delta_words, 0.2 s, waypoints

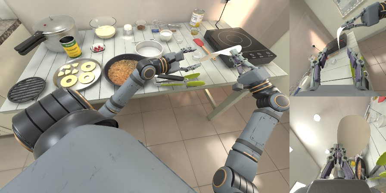R 368 294 410, -40 -26 88, -11 97 23, 1. L 216 320 420, 93 4 36, 28 57 -77, 59. Camera 496, 0 83 56, 100 0 0

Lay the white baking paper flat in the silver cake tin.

R tipaway 0 close 1 L right 32 down 3 away 9 tipnear 2 ccw 3 tipright 3 close 25
